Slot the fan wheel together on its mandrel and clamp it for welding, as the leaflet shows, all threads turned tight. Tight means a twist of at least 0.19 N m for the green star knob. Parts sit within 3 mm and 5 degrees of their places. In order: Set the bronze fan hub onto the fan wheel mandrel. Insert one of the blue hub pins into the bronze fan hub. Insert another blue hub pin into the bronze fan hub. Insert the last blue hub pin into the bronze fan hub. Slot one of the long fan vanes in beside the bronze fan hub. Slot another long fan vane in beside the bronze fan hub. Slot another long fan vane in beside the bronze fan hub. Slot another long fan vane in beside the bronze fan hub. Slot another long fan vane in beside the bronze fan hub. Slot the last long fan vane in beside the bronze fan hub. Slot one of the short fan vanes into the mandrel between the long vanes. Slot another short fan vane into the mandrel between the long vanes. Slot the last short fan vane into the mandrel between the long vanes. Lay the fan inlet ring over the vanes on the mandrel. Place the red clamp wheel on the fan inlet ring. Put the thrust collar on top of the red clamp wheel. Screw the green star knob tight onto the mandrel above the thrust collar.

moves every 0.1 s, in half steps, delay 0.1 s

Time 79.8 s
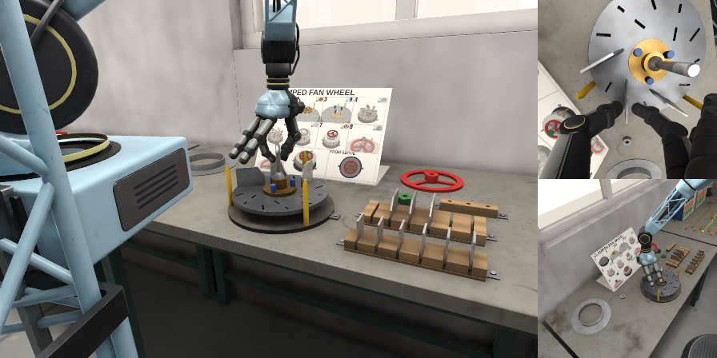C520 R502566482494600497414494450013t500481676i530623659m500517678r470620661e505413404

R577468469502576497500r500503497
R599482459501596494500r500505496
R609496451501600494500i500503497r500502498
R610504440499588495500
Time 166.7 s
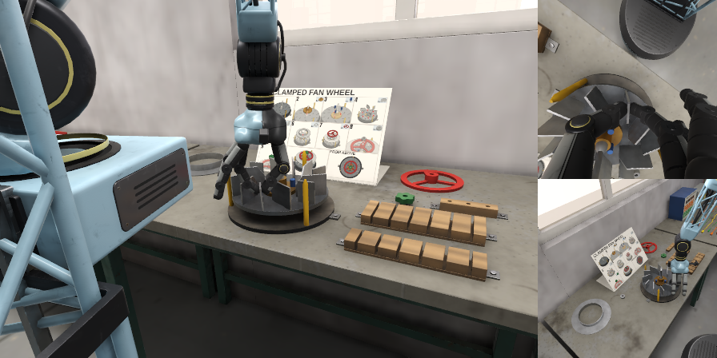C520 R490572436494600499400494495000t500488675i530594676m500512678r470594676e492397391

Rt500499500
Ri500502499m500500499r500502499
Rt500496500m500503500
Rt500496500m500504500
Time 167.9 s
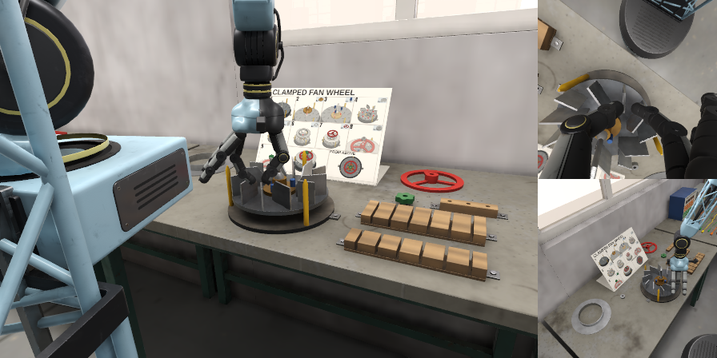C520 R488565440494600499400494495011t500482676i530622659m500516678r470621661e488393387

R443472603500500500500r500503497
R438480619501500498500i500501499r500503497
R440490625
R441500626501500498500
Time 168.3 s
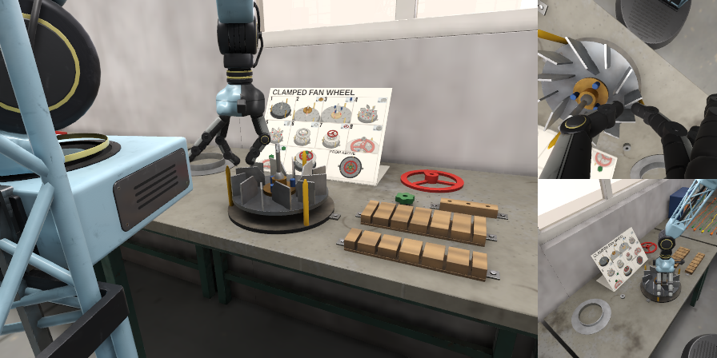C520 R476561463495600499400495495012t500482676i530624657m500516678r470618663e482395399

R444510625r500503497
R444518625501500498500
R444524625
R444528625502500497500
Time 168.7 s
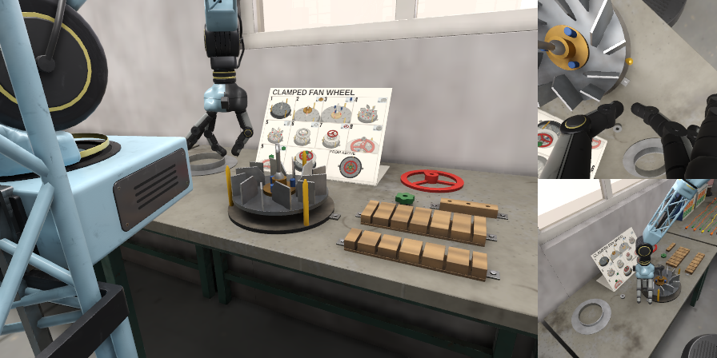C520 R465564489496600499400496495012t500482676i530624657m500516678r470616665e479405417

R445528623r500506495
R443528622504500498500
R443528622504502498500
R443528622r500505496
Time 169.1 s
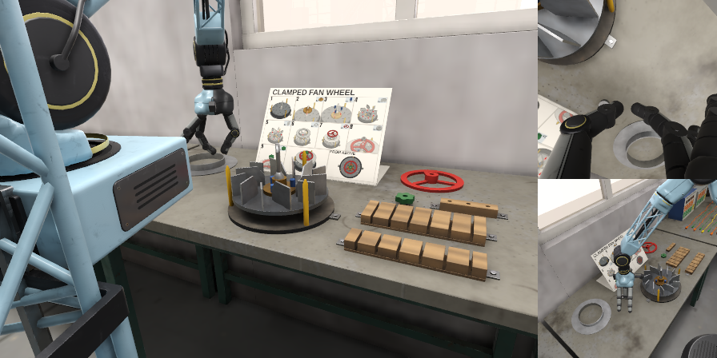C520 R453570514498600499400498496012t500482676i530624657m500516678r470618663e473418435

R442526624502500497500r500505496
R445528623r500505496
R445528623r500504496
R447528624r500503497
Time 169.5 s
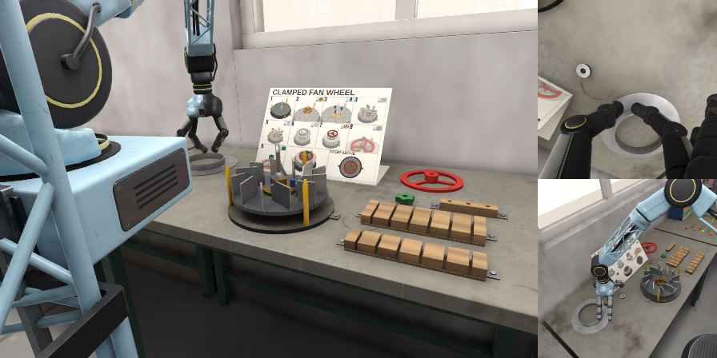C520 R441575539499600499400499496012t500482676i530624657m500516678r470622659e465435452

R448526618504500498500
R452526609
R463524585
R479522555
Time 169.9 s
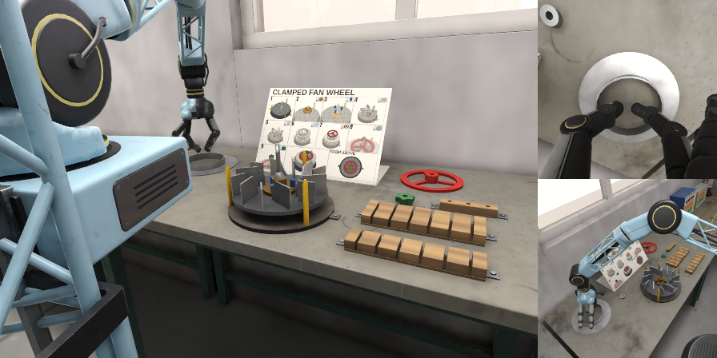C520 R431581561500600499400500496012t500482676i530624657m500516678r470624657e455454464

R492516525
R498506508
hold
hold
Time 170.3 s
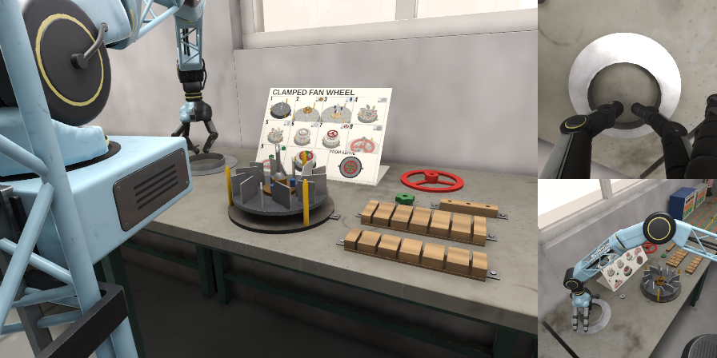C520 R430583564500600500400500496012t500482676i530624657m500516678r470624657e453458465

hold
hold
Rt500498501m500501501
Rt500484504m500516504r500499500
R500500500t500452505i500498501m500544505r500498501
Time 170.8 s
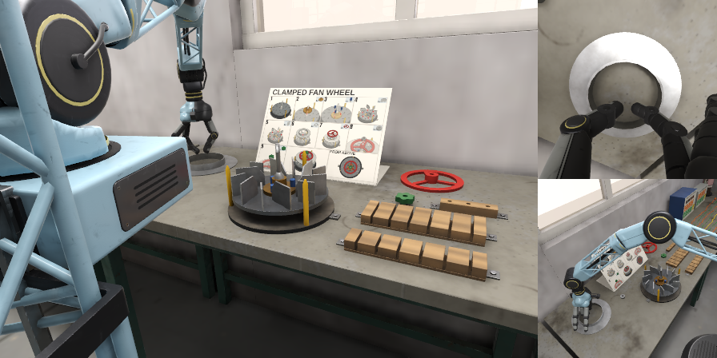C520 R430583564500600500400500496017t500479677i530624657m500519679r470624657e453457465

Rt500424495i500496502m500576495r500496502
Rt500417481i500495502m500578485r500496502
Rt500441479
Rt500461478m500530486
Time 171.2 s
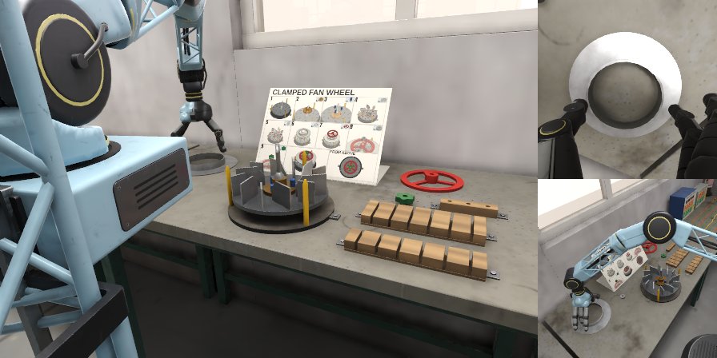C520 R430583564500600500400500496152t500400670i530619660m500600672r470619660e453457465

Rm500519488
Rm500512492
hold
hold
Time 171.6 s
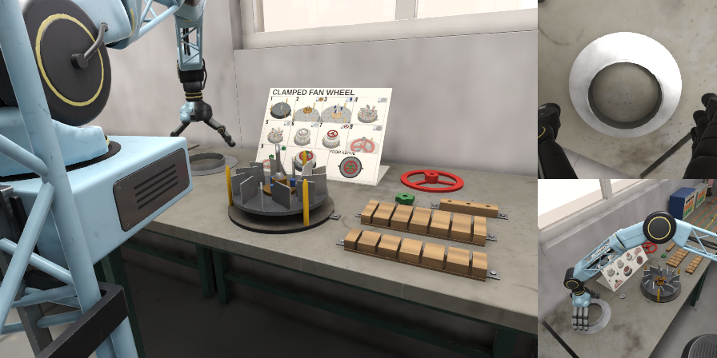C520 R430583564500600500400500496152t500383658i530618660m500618661r470619660e453457465

hold
R501504498t500502502i500498501m500498501r500498501
R503510499t500506505i500494503m500494502r500493503
R503520499t500509508i500491506m500491505r500490506
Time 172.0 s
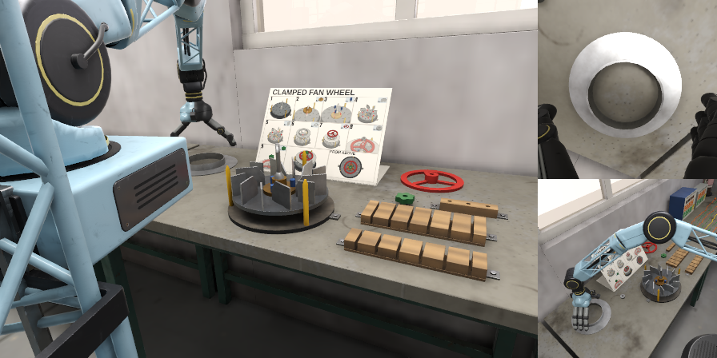C520 R430584564500600500400500496152t500383658i530616661m500616662r470616661e453458466

R503526499t500511510i500489508m500489507r500489508
R501532498500502500500t500511509i500488509m500489508r500489508
R500534500t500511509i500489508m500488509r500488509
R500530500t500512508i500489507m500489508r500488508
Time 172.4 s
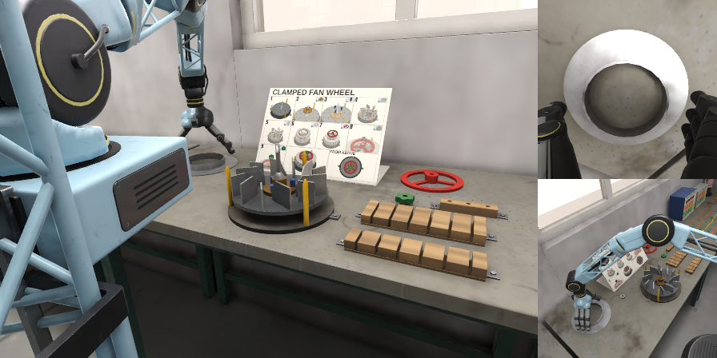C520 R431590564500600500400500497152t500394667i530603671m500603670r470603670e453462467

R502522501t500512507i500489506m500489507r500488507
R502510501500500500500t500513506i500489505m500488505r500488505
Rt500513504i500488504m500488504r500488503
Ri500490502m500489502r500490502
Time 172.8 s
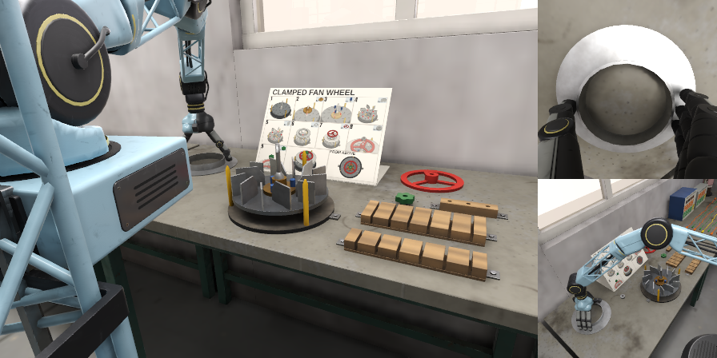C520 R431593564500600500400500497152t500407675i530590677m500590677r470589677e453464468

Rt500492497i500491501m500491501r500491501
Rt500487494i500491500m500499500
Ri500495500m500500501r500495500
Ri500495500r500496500
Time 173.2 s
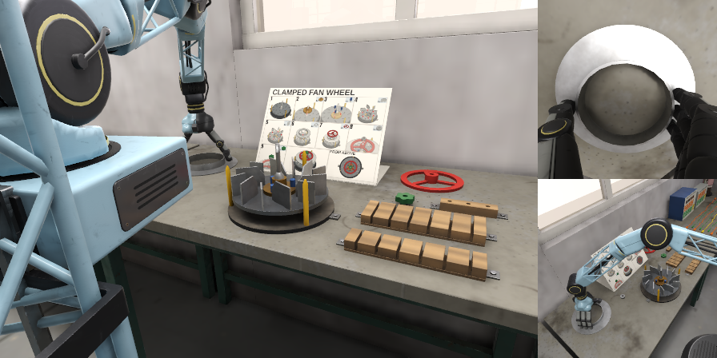C520 R431593564500600500400500497152t500399671i530579678m500586678r470580678e453464468

Ri500497500r500496500
Rt500515507m500496501r500499500
Rt500525510i500494501m500491502r500495501
Rt500532512i500490502m500487503r500491502
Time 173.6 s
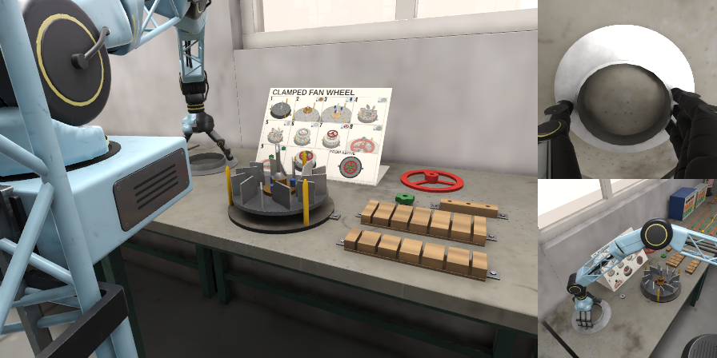C520 R431593564500600500400500497152t500405674i530577678m500584679r470577678e453464468

Rt500528509i500488503m500488503r500489503
Rt500527508i500485503m500486503r500486503
hold
Rt500526507m500485503r500486502
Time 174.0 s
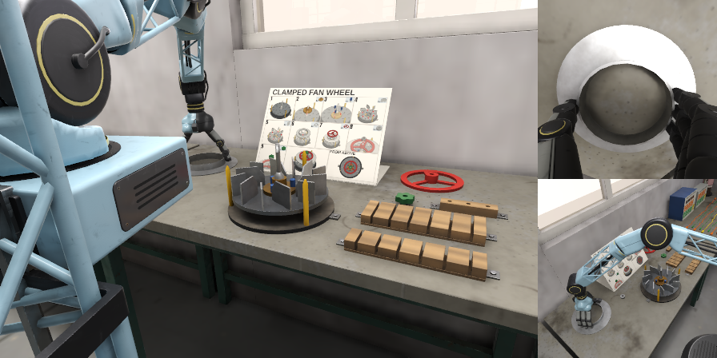C520 R431593564501600500400501497152t500408675i530577678m500583678r470577679e452464468

Ri500484502
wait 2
R501488498
R504474493
R513456475
R524446452
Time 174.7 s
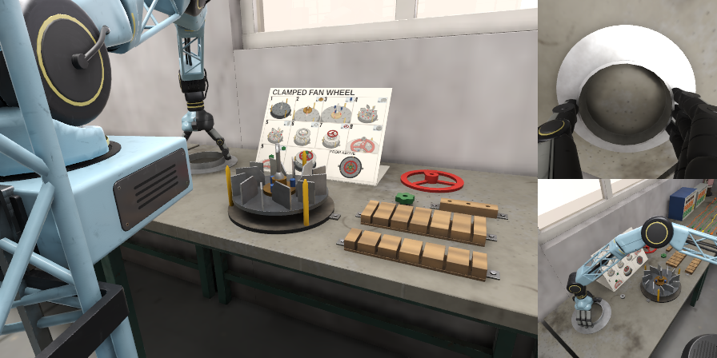C520 R432589562501600500400501497152t500407675i530577678m500583678r470577679e454459466

R536436424
R543432405
R550430397
R554430397
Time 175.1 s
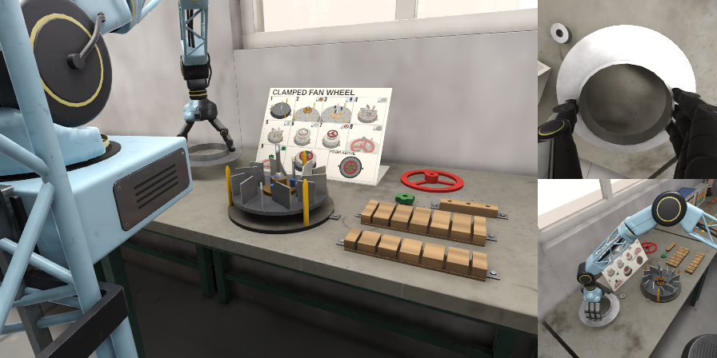C520 R440576545500600501400500497152t500407675i530577678m500583678r470577679e462437454

R558434399t500525507
R562436400
R567438400
R572440403
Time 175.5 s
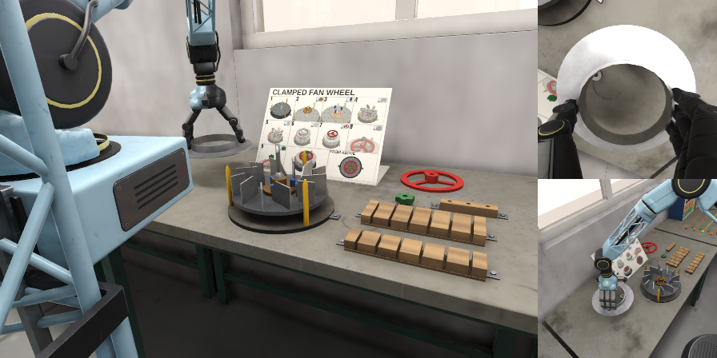C520 R452564524500600501400500497152t500407675i530577678m500583678r470577679e469418438

R574444402
R574444402
R574444402
R575446405
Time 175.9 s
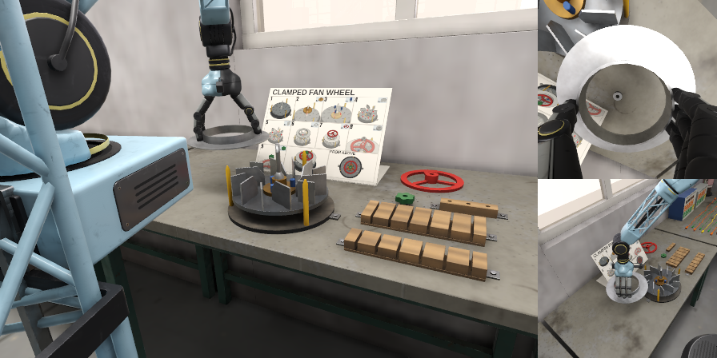C520 R467553505500600501400500497152t500407675i530577678m500583678r470577679e475404419

R574450402
R576454401
R578466397t500524507m500485504
R578482397
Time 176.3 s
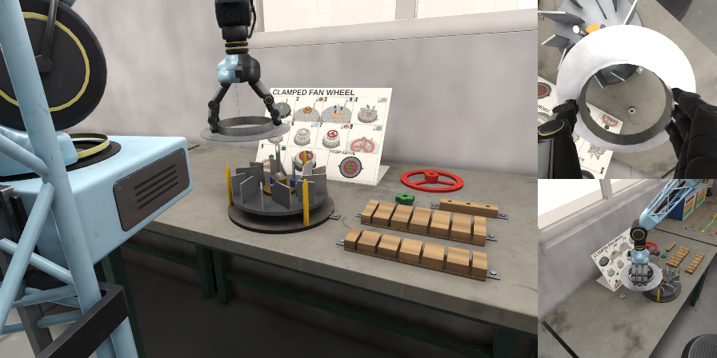C520 R483544484500600501400500497152t500407675i530577678m500583678r470577679e478394400

R575512398
R571538405
R559562421
R546572442
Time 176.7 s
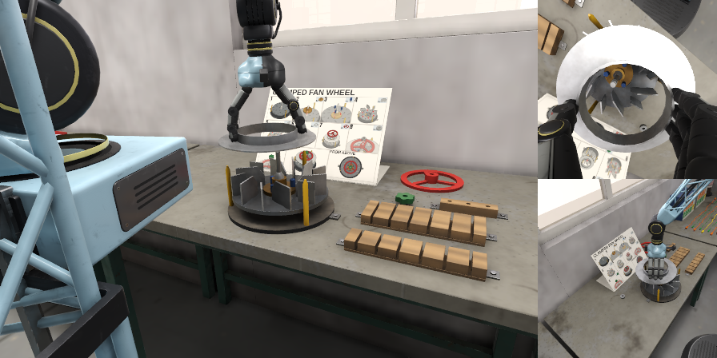C520 R497550465500600501400500497152t500407675i530577678m500583679r470577679e483392391

R526562464
R511542486
R502518497
hold
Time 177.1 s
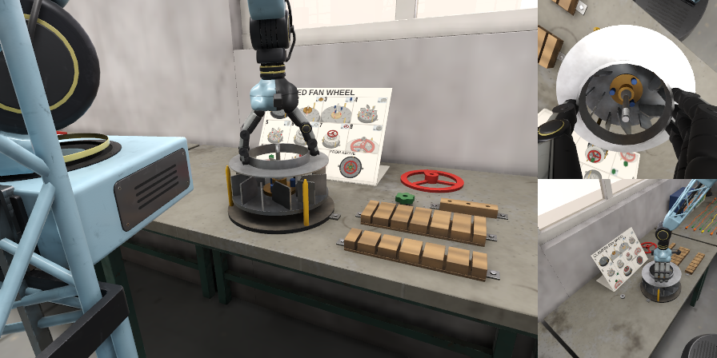C520 R500561460500600500400500497152t500407675i530577678m500583679r470577679e488396395

Rt500523506r500486502
hold
hold
hold
R497502501500498500500
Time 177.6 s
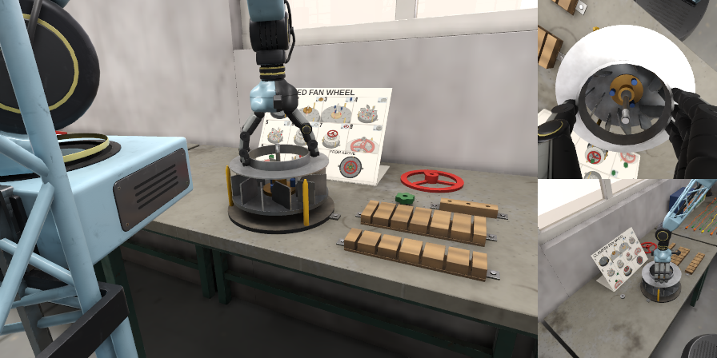C520 R500560460500600500400500497152t500407674i530576678m500583679r470576679e488396395

R497508501
R499510502
R500510500
R500508500
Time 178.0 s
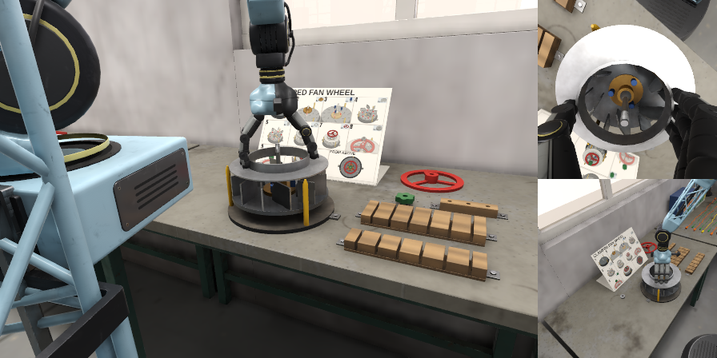C520 R500563461500600500400500496152t500407674i530576678m500583679r470576679e489397396

R498510499
R500510500
R500508500
R500506500
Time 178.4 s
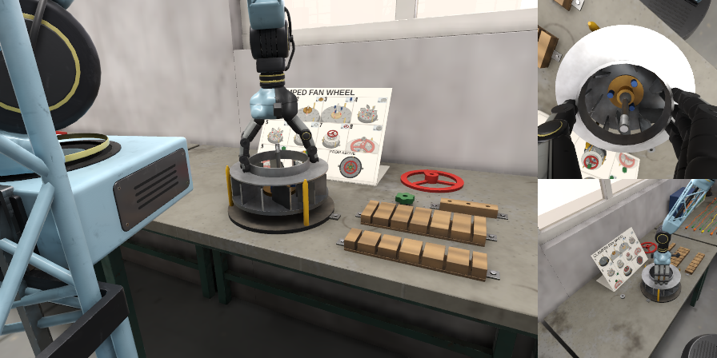C520 R500565461500600500400500496152t500407674i530576678m500583679r470576679e490399398

R500506500
R498508499
R500506500
hold
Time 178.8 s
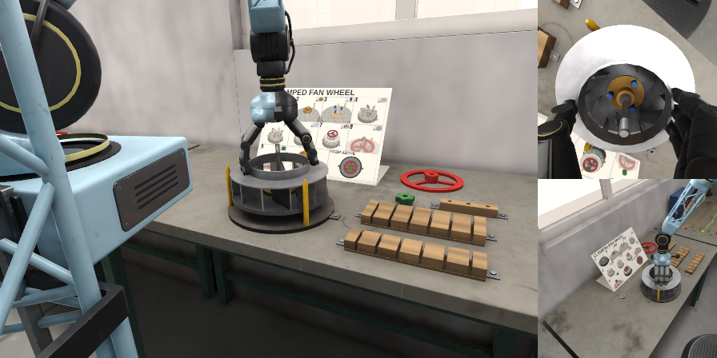C520 R500566461500600500400500496152t500407674i530576678m500582679r470576679e490399399

hold
R500504500t500511505i500493502m500493502r500493502
Rt500499500i500499500m500499500r500499500
Ri500501500m500501500r500501500
hold
Rt500500501i500501500m500501500r500501500
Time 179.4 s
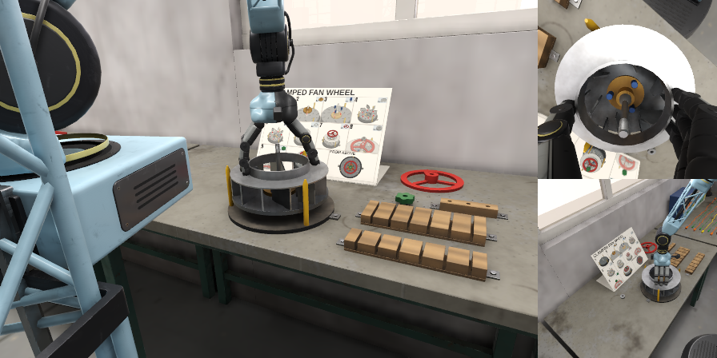C520 R500567461500600500400500496152t500404673i530578678m500584679r470578678e490400399

Ri500501500m500501500r500501500
Rt500498500i500505500m500505500r500505500
Rt500498500i500508501m500509498r500513500
Rt500495498i500519497m500511496r500516498
Rt500498498i500513497r500511497
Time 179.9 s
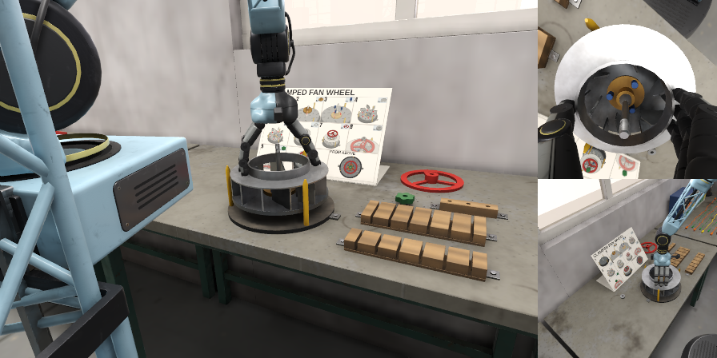C520 R500567461500600500400500496152t500401673i530585678m500591678r470587678e490400399

Rt500500499m500504498r500504498
Rt500503501i500501500m500501500
Rt500503502m500498501
hold
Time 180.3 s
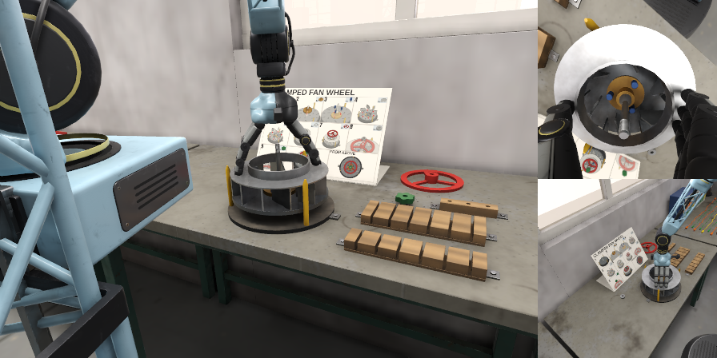C520 R500567461500600500400500496152t500402673i530596676m500596675r470594676e490400400

Ri500499500
Ri500499500
R500490500
R500474500t500501500
R500448500
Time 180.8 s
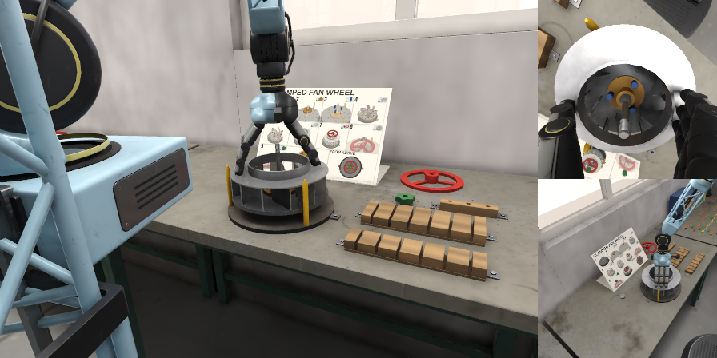C520 R500566461500600500400500496152t500403674i530595676m500595676r470594676e489399398

R498420499
R501416498
R498432499
R500460500
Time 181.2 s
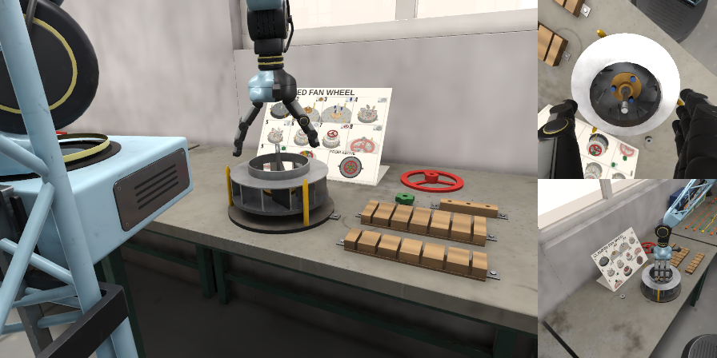C520 R500551460500600500400500496152t500404674i530595676m500595676r470594676e483391388

R500482500
R500496500
hold
hold
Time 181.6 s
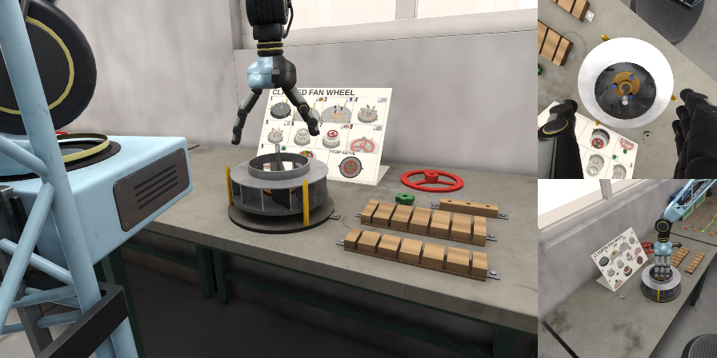C520 R500547461500600500400500496152t500404674i530595676m500595676r470594676e482390387

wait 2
Ri500502499r500502499
Rt500501501i500510495m500499501r500510495
Rt500502502i500520489m500497502r500517491
Rt500503502i500521488m500496502r500522487
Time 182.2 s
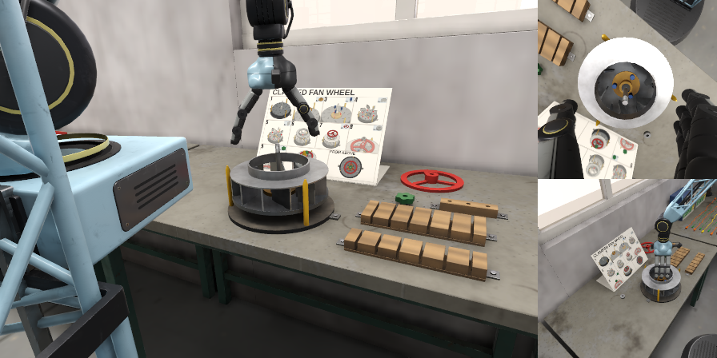C520 R500547461500600500400500496152t500404674i530603672m500594676r470602672e482390387

Ri500520487r500517489
Rt500503501i500513489r500514490
Rr500509492
Ri500504496
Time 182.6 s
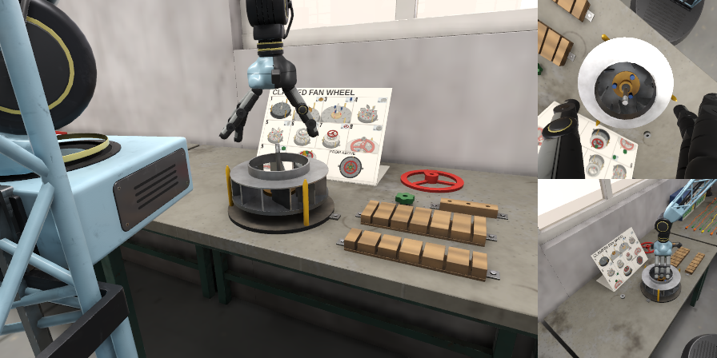C520 R500547461500600500400500496152t500407676i530620661m500591678r470623659e482390387

Ri500503497
R507500500t500503500i500505496m500496500
R521504501500504500500t500507500m500492500
R546508502500524500500t500510500m500490500
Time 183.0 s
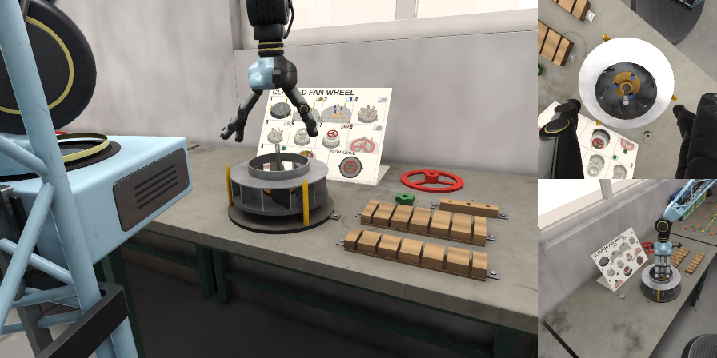C520 R501548461500600500400500497152t500411676i530621660m500587678r470619662e483391387

R573512502500552500500t500511500m500489500
R590516502500576500500t500510500m500489500
R595518501500592500500t500508500m500489500
R593518500500598500500t500507500m500489500
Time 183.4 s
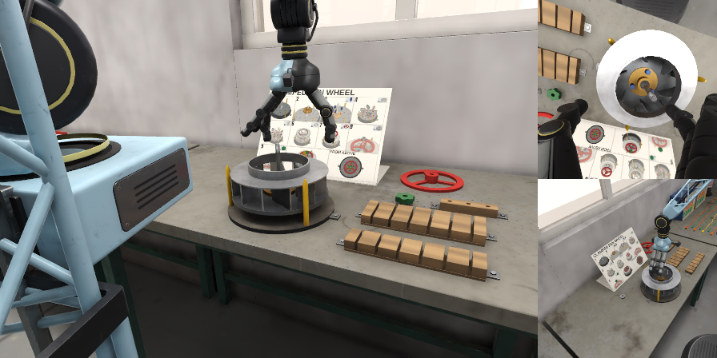C520 R518551461499600500410500544127t500423677i530623659m500573678r470619662e488395391

R594516498501600498500t500506499m500489500
R594516498501600498500t500506499m500489500
R596516499500600500500t500507499m500488500e525528529
R597518502500600500500t500508500m500488500e527532533
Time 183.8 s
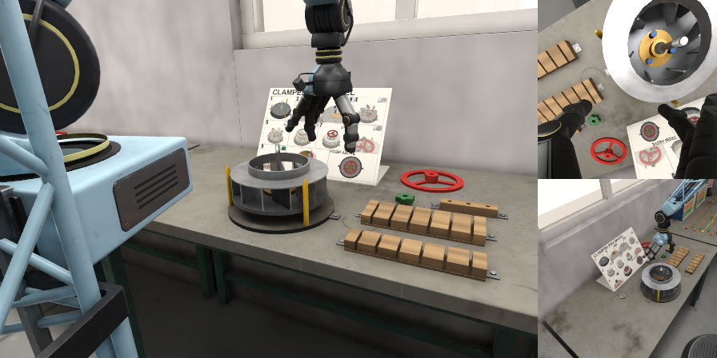C520 R537554461499600500461500592107t500430676i530623659m500560678r470619662e492400397

R599518501500600500500t500509500m500488500
R598518507501600498500t500509500m500488500
R598520512499600497500t500509500m500489500
R599526517499600497500t500509500m500495500
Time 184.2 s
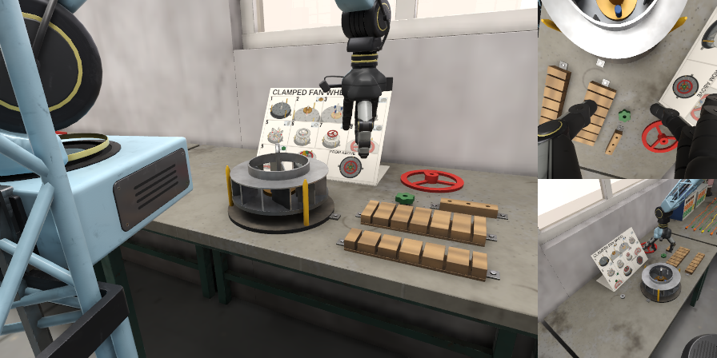C520 R558558462499600500532500595084t500439676i530623658m500546678r470619662e498408405

R602530524501600498500t500510500m500495500
R604534532501598498500t500510500
R608540541501594498500t500509500
R606546552501586498500t500510500m500499500
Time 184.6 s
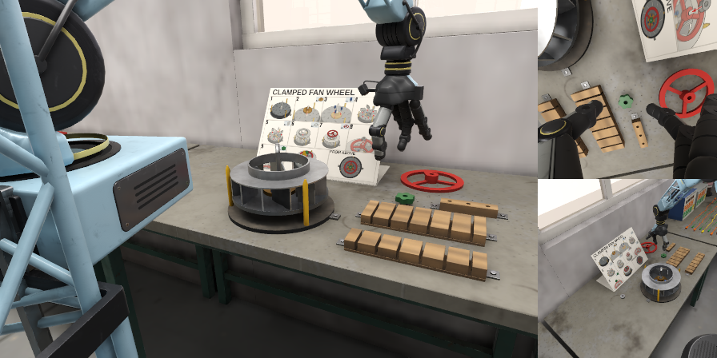C520 R579565468499600500586501552070t500449676i530623658m500542678r470619662e505423418

R603548557501574498500t500504500i500501499m500491499r500504496
R594546561501562498500t500501500i500502498m500499500r500505495e553610541
R584544562501550498500t500502500m500501500e563606515
R580542561501542498500t500503500e565610504
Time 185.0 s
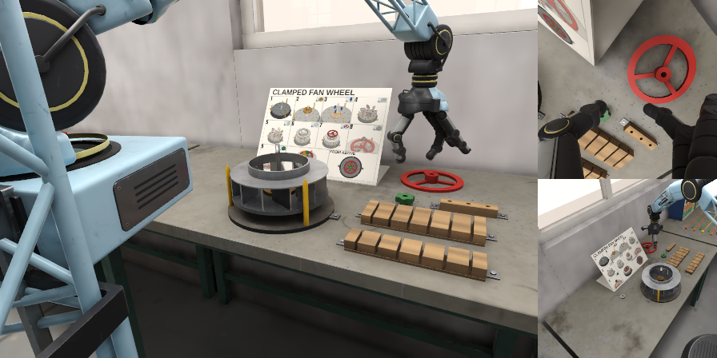C520 R599574480499600499600501507063t500453676i530623659m500539678r470619662e516446426

R571542556504534498500e551610512
R561542555504528498500i500503497e535612519
R544538543501518498500
R527534525501510498500
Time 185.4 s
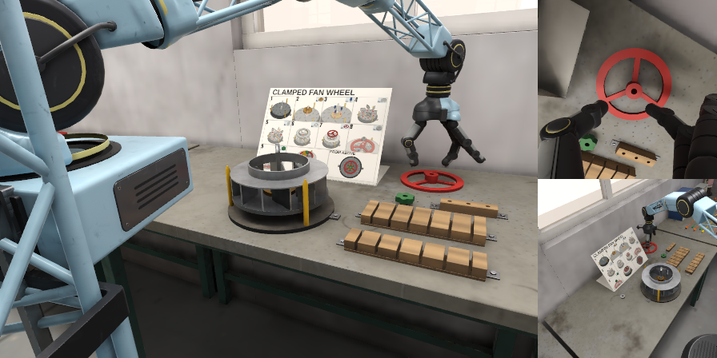C520 R611582491499600499599501486062t500456676i530623659m500541678r470619662e524469430

R513524510
hold
hold
hold
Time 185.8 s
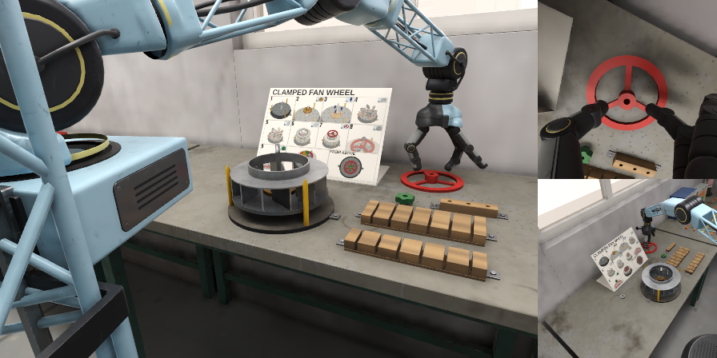C520 R613585492500600500599500485062t500456676i530622659m500541678r470619662e525474430

hold
R499510502500502500500t500502500i500502498m500498500
R499520502t500505500m500495500
R497528501500502500500t500505500
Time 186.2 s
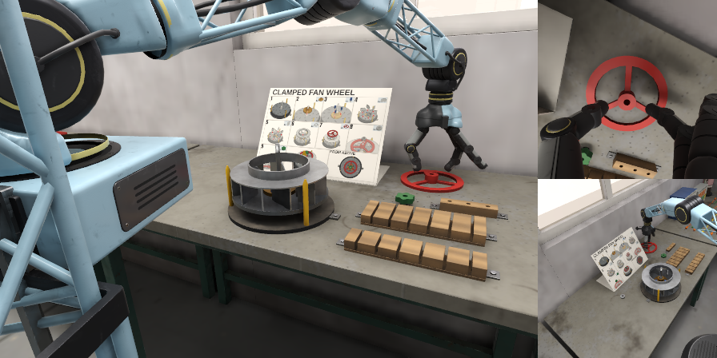C520 R613587492500600500599500484060t500457676i530622660m500540678r470619662e525475430

R499526502t500505500m500495500
R497524501t500505500m500495500
R500520500t500506500m500495500
R500510500t500506500m500495500
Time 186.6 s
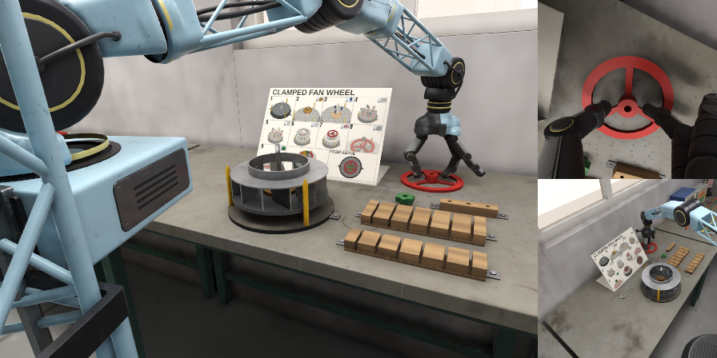C520 R613592492500600500599500484048t500462676i530621660m500534678r470619662e526478431

Rt500506500m500495500
Rt500506500m500495500
Rt500506500m500495500
Rt500506500m500495500
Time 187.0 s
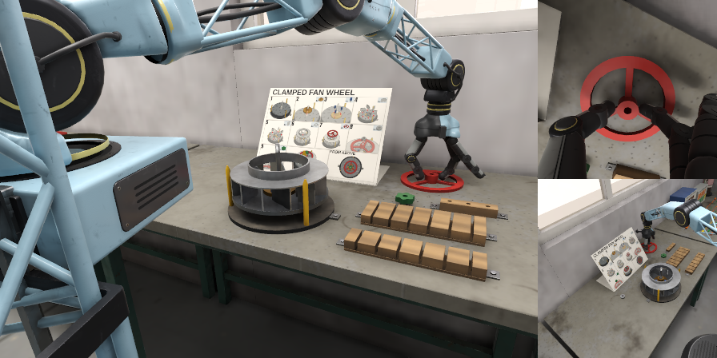C520 R613593493500600500599500484036t500469676i530621660m500528678r470619662e526478431

Rt500506500m500495500
Rt500506500m500499500
Rt500504499m500495499
Rt500511496i500500499m500483494r500503497
Rt500518493i500496503m500471488r500499501
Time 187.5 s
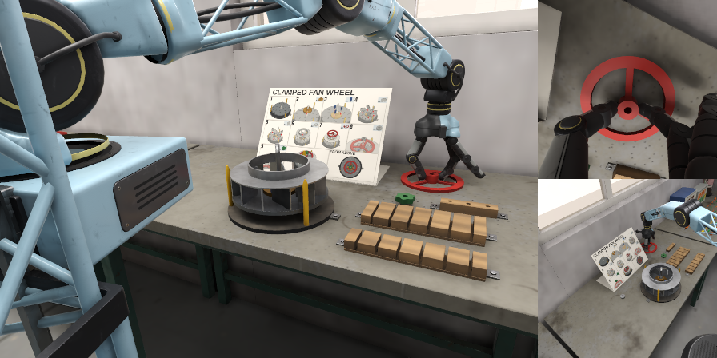C520 R613593493500600500599500484030t500473676i530621660m500527678r470619662e526478431

Rt500520492i500493505m500467486r500495504
R500496500t500521492i500494505m500467486r500494504
R498486499i500496503r500494504
R496472495500502500500i500498501r500494504
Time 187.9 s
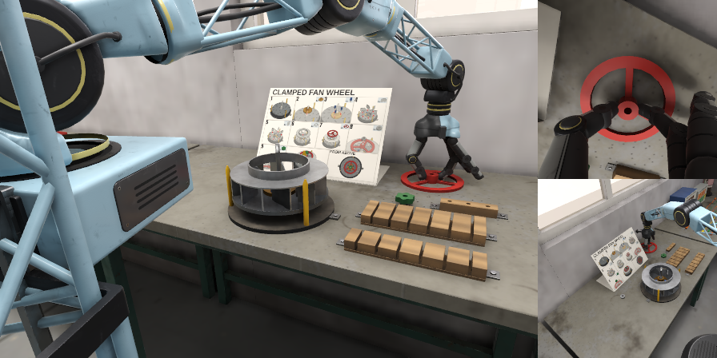C520 R613593492500600500599500484027t500475676i530610669m500525678r470612667e526478430

R481454477501506498500i500498501r500492505
R465444458501510498500
R450436440500514500500i500495503r500494504e458374492
R444438434498516499500i500494503r500495503
